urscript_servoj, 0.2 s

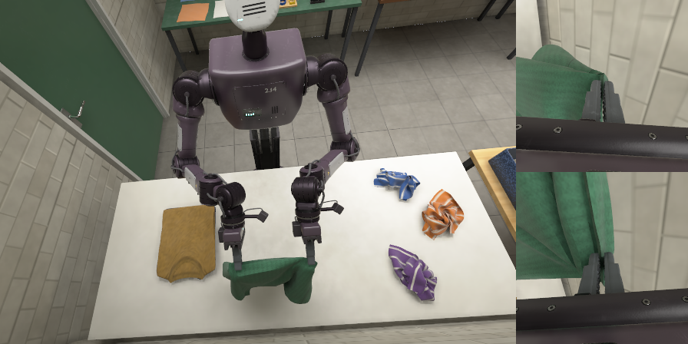R joints 28 20 -26 115 -25 -82 -32, 615 -115 1264, 81 -1 -58, 58 -1 81, 6. L joints 27 17 -34 114 13 -81 114, 617 96 1263, 81 -1 -58, 58 -1 81, 3. Torso joints 943. Base. Camera 702 1 2014, -45 -4 -89, 7 99 -9
servoj([0.4871, 0.3482, -0.4582, 2.0069, -0.4371, -1.4275, -0.5612]) # right
rq_move(242) # right
servoj([0.4688, 0.2930, -0.5887, 1.9912, 0.2340, -1.4197, 1.9821]) # left
rq_move(247) # left
set_torso([0.943])
set_base([0.000, 0.000, 0.0000])

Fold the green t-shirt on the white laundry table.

servoj([0.4873, 0.3535, -0.4612, 2.0131, -0.4366, -1.4289, -0.5604]) # right
rq_move(246) # right
servoj([0.4687, 0.2995, -0.5932, 1.9966, 0.2380, -1.4178, 1.9862]) # left
rq_move(253) # left
set_base([0.000, 0.000, 0.0002])
